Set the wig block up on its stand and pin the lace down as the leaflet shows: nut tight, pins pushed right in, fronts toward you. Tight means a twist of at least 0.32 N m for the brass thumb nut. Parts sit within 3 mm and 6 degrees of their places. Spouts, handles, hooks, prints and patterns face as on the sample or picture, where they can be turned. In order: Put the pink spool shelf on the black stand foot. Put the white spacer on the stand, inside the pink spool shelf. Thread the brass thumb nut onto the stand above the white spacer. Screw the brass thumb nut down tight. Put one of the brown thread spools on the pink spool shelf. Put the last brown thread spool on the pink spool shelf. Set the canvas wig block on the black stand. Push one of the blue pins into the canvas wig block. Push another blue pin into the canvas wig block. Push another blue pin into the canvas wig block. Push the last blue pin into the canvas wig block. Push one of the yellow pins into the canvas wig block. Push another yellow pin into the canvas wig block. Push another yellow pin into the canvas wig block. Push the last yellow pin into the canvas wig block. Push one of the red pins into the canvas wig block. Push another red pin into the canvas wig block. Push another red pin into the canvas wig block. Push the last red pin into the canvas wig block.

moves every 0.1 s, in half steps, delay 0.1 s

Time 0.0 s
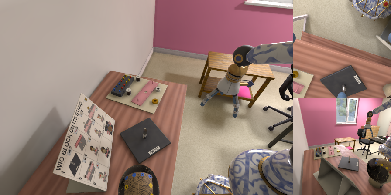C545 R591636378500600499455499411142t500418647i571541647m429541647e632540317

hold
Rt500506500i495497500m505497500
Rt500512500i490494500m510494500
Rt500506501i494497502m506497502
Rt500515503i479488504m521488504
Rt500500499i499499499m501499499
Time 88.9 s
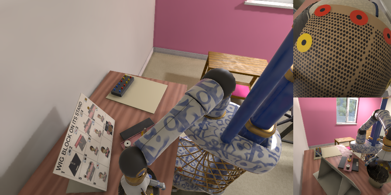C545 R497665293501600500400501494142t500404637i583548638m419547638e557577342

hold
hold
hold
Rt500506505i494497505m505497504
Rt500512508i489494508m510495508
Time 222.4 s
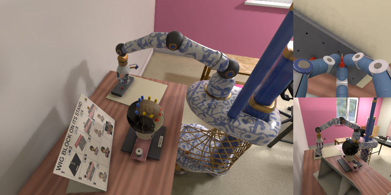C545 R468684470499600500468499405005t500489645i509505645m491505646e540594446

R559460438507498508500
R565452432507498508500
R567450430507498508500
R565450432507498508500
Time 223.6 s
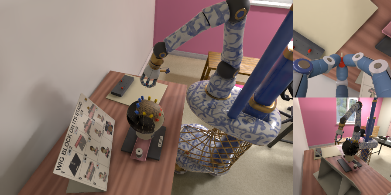C545 R509650425474595516471508405005t500489645i509505645m491505646e594546421

R552444424509500510500
R547446421509498508500
R545448420507498508500
R542450418507500510500
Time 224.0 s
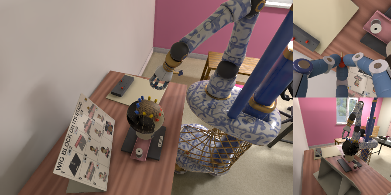C545 R520638408467592521471511405005t500489645i509505645m491505646e606543426

R541452413509498510500
R535456408509498510500
R530460405507500510500
R524468401507498510500
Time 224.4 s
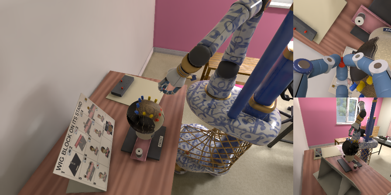C545 R528628388459587527470515406005t500489645i509505645m491505646e609543424

R518478399507498508500
R509488397507498508500
R501498399507498508500
R494508416505498509500e486524427
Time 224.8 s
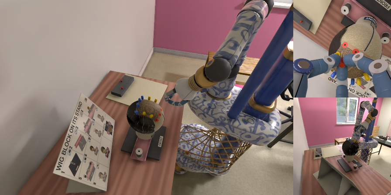C545 R531625369453583530470518406005t500489645i509505645m491505646e606545414

R489514434504498507500
R491514463
R492514486501500502500
R493508498
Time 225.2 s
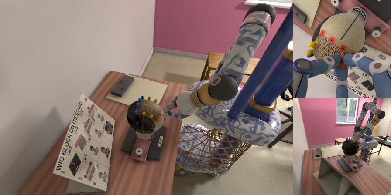C545 R529627357450580533470520407005t500489645i509505645m491505646e603550401

hold
hold
R501498502
hold
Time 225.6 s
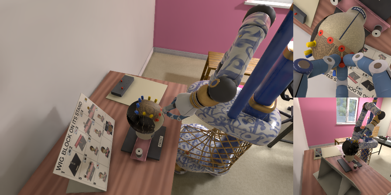C545 R528628357450580533470520407005t500489645i509505645m491505646e603550400

R499502502
R495508504501500502500
R493512506
R493512506
R493510504
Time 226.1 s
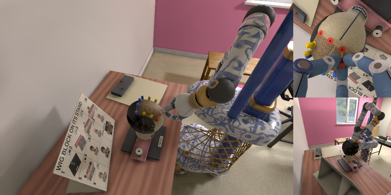C545 R527629358449580533470520407005t500489645i509505645m491505646e602550400

R495506504
R498504501
hold
R500500500
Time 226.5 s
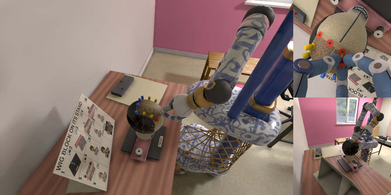C545 R526631358449580533470520407005t500489645i509505645m491505646e602551399

hold
Rt500521487i473484478m528485477
R499500502t500524483i470482473m531483472
R495502504498500499500t500525483i469482472m532482471
R490502507497500497500
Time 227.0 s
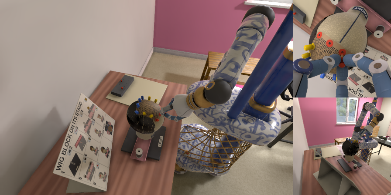C545 R525631359450580532470519407004t500490645i509505645m491505645e602550399

R488500510497500497500i469481472
R486504510497500497500
R488508508499500496500
R488512508
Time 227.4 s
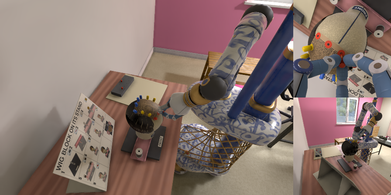C545 R524631360451582531471518406004t500490645i509505645m491505645e601550400

R488516508499500498500
R488518508
R488518510
R488518510
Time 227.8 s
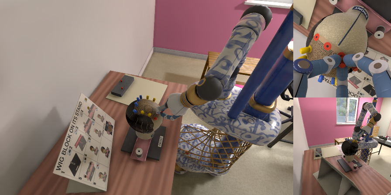C545 R522634361452582531471518406004t500490645i509505645m491505645e599551400

R488520508
R488520508
R490516507
R497506505
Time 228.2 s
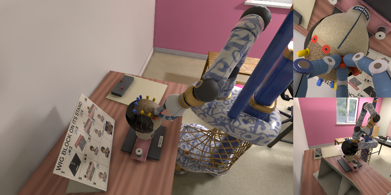C545 R521636361452582530471518406004t500490645i509505645m491505645e599551399

R504498499500500500500
R510498493503500503500
R514502490504500507500
R510500493504500505500
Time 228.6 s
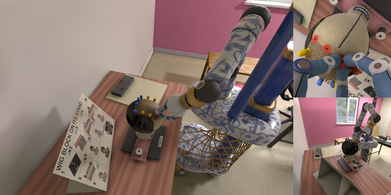C545 R522636361450581532470519406004t500490645i509505645m492505645e599551399

hold
R502498499
hold
Rt500519488i475485480m525485480
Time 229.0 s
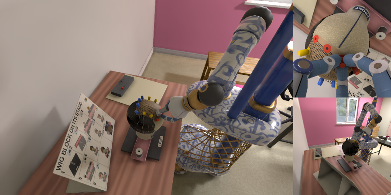C545 R523636360449580533470519407004t500490645i509505645m492505645e600551398

Rt500507497i491494495m509494495
Rt500499500i501500500m500501500
Rt500499500i501501500m499501500
Rt500499499i501501499m499501499
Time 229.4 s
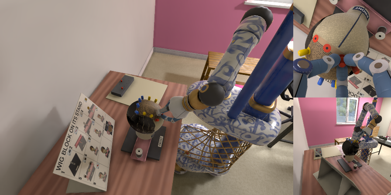C545 R523636360449580533470519407008t500488646i510506646m490506646e600551398

Rt500498499i501501499m499501499
Rt500496499i503502499m497502499
hold
R500498500t500498501i503502501m497502501
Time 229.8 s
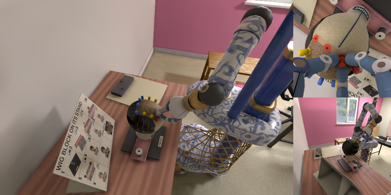C545 R523636360449580533470519407013t500485645i512508645m488508645e600551398

R505492496t500498501i503501501m497501501
R510484497t500498501m497501501
R512478507t500498501i502501501
R512474519498500499500
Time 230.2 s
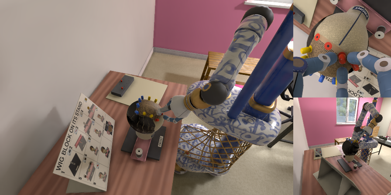C545 R524633360449580533470519407020t500482646i515509646m485509646e601551399

R509470543496500495500
R506466567495502491500
R498470584493502490500
R490478593493502490500
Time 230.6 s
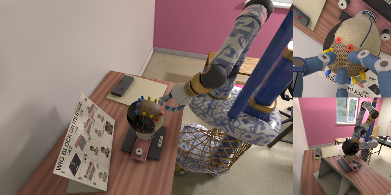C545 R526626373454584529471517406021t500481646i516510647m484509646e605545413

R481492596495502491500
R471508592495502489500
R462522589493502490500
R454534585493502490500
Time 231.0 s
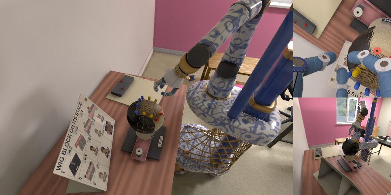C545 R520627393460588525471514405021t500481646i516510647m484509646e606543423

R449544580493502490500
R447550574492502488500
R444554571493502490500
R443556567493502490500e442518474
